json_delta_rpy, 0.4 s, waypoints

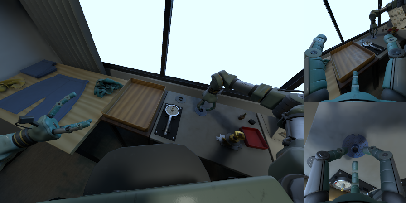R 513 -406 52, 0 0 -100, -96 27 0, 42, tips 0 -29 146, 25 14 146, -25 15 146. L 360 253 273, 54 -84 -7, -80 -54 28, 142, tips 0 82 147, 71 -41 147, -71 -41 147. Base. Camera 102 -7 615, 66 -6 -75, -9 -100 0

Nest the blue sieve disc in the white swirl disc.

{"right": {"position": {"x": 0.0, "y": 0.2, "z": -28.6}, "thumb": {"thumb_x": 0.0, "thumb_y": -0.1, "thumb_z": 0.0}, "index": {"index_x": -0.3, "index_y": 0.7, "index_z": -0.1}, "middle": {"middle_x": 0.6, "middle_y": -0.5, "middle_z": -0.1}}, "left": {"position": {"x": 0.0, "y": -0.1, "z": 0.0}}}
